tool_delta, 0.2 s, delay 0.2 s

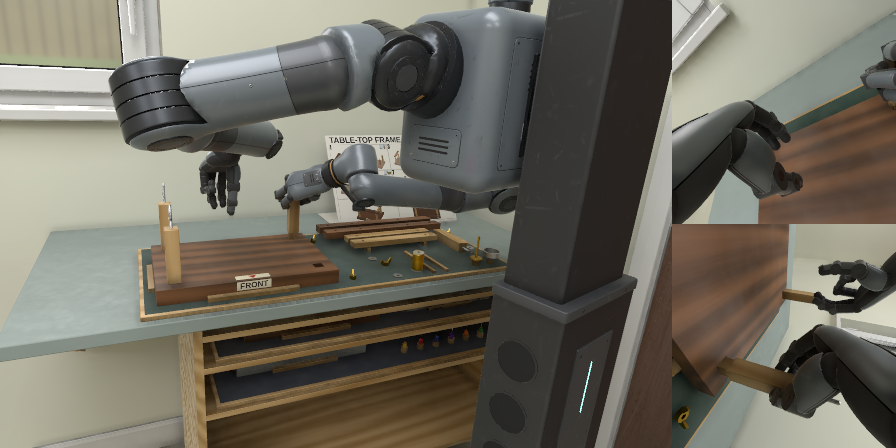R -91 293 1127, -30 55 78, -93 1 -36, 21, tips 17 28 123, 25 65 125, 6 65 124, -14 42 56. L -231 271 994, 0 100 -1, 60 -1 -80, 44, tips 17 -16 124, 26 -77 124, 6 -77 124, -13 -40 66. Base. Camera 432, 1 29 96, 100 -4 0

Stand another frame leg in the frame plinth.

R506500505500500500485t502520494i499490497m500491497r500500500 L500500500500500500499t500500500i500500500m500500500r500500500 B500500500
